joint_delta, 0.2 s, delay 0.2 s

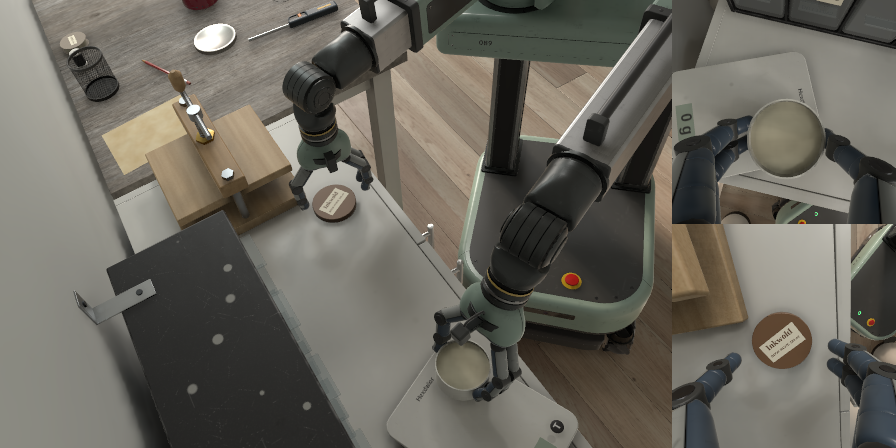R joints 32 86 53 0 -86 -160, 449 -422 47, 0 0 -100, -61 79 0, 95, tips 0 -56 145, 12 56 146, -12 56 146. L joints -23 87 229 5 -62 77, 731 -142 67, 35 -24 -91, -57 -82 0, 68, tips 0 46 145, 12 -39 147, -12 -40 147. Torso joints 598. Camera 1073 -104 902, -52 -28 -81, -28 95 -14

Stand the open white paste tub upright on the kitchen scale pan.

R500500500500500500499t500499500i500500500m500500500 L501499500499501500485t500484499i500513499m500513499
